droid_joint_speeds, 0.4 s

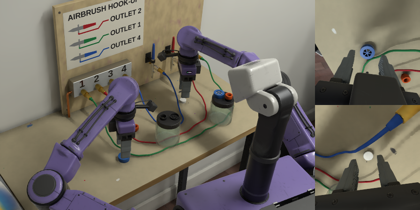R joints 125 0 24 42 13 -103 158, 648 -150 52, 0 1 -100, 94 -34 0, 40. L joints 91 43 112 106 -24 -146 -159, 460 160 49, 0 0 -100, 98 -20 0, 52. Torso joints 520. Base. Camera -519 577 1023, 70 -37 -61, -44 -90 5

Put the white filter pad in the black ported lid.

[-0.01, 0.00, -0.01, 0.02, -0.01, 0.03, -0.01, 0.57, -0.03, 0.00, 0.01, 0.01, -0.03, 0.01, -0.01, 0.45, 0.000, 0.000, 0.000, 0.000]
